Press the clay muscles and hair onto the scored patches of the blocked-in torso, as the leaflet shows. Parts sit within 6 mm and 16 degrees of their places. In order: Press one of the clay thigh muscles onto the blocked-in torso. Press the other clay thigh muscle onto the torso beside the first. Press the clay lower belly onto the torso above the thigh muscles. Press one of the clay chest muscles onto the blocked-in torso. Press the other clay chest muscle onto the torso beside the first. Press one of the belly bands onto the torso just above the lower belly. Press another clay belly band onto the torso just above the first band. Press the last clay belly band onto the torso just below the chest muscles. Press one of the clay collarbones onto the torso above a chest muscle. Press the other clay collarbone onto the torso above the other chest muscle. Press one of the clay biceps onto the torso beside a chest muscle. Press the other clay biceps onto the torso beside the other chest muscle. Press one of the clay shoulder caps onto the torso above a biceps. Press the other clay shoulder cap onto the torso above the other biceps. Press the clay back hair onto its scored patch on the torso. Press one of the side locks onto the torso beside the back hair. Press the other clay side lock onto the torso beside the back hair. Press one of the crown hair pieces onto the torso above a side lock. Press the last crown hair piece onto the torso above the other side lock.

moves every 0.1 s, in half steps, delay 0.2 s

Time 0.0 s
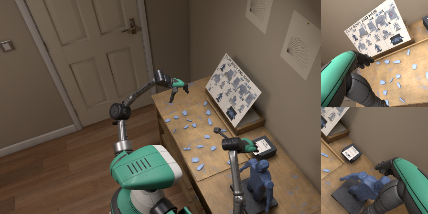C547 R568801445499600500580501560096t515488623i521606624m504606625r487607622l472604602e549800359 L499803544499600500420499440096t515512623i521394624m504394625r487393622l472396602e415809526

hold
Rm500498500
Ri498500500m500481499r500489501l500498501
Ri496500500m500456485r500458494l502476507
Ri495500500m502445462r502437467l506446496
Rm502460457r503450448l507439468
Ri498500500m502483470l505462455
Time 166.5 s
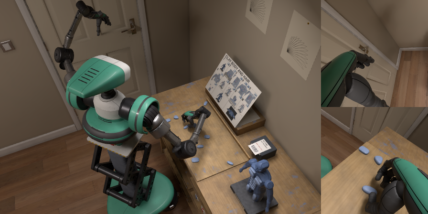C547 R507897567478596486444499583016t517525607i517569608m506544575r490540566l478539559e504839480 L388750646499600500454499411096t515512623i521394624m504394625r487393622l472396602e327768610

hold
R499516498
R497532495
R497534495
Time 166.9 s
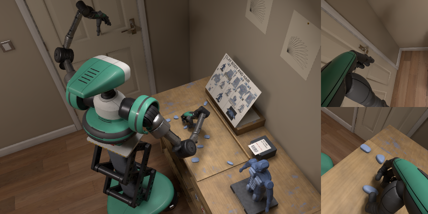C547 R507898568479597485443500582016t517525607i517569608m506544575r490540566l478539559e504839481 L388750646499600500454499411096t515512623i521394624m504394625r487393622l472396602e327768610

R501526498
R500520500
R500516500
R500508500
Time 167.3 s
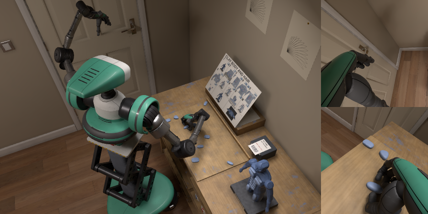C547 R506904567479597485443500582016t517525607i517569608m506544575r490540566l478539559e502841481 L388750646499600500454499411096t515512623i521394624m504394625r487393622l472396602e327768610

hold
R498504499
hold
Rt500503500i500497500
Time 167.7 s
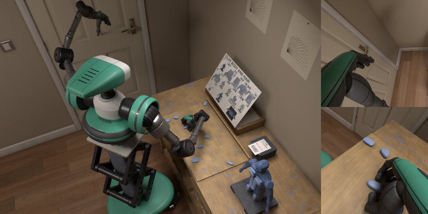C547 R506906567479597485443500582016t517525606i517569607m506544575r490540566l478539559e502841482 L388750646499600500454499411096t515512623i521394624m504394625r487393622l472396602e327768610

Rt500505500i500495500
hold
Ri501495500
Ri501495500
Rt500502500
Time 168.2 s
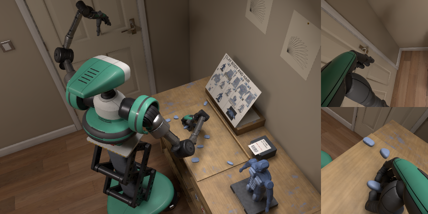C547 R506906567479597485443500582010t518529606i518565607m506544574r490540566l478539559e502841482 L388750646499600500454499411096t515512623i521394624m504394625r487393622l472396602e327768610

Rt500503500i500495500
Rt500500501i499500500
Rt500501499i500498499m500500499r500500499
R501504498t500503498i501496498m500500497r500500497l501500498
Rt500505498i501495497
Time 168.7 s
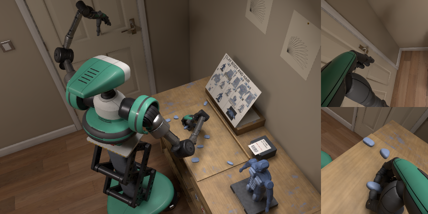C547 R506906567479597485443500582007t518530606i518561608m506544574r490540566l478539559e502841482 L388750646499600500454499411096t515512623i521394624m504394625r487393622l472396602e327768610

Ri501495498m500500497r500500497l501501497
Ri501493498m500500497r500500497
Rt500505498m500500497r500500497l500500498
Rm500500497r500500497l500500498
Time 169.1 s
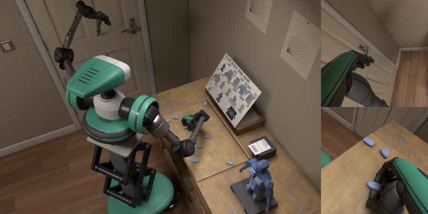C547 R506906567479597485443500582006t518532606i518561607m506544571r490540563l479539557e502841482 L388750646499600500454499411096t515512623i521394624m504394625r487393622l472396602e327768610

hold
Rm500500497r500500497l500501498
hold
Ri501493497m500500497r500501498l500501498
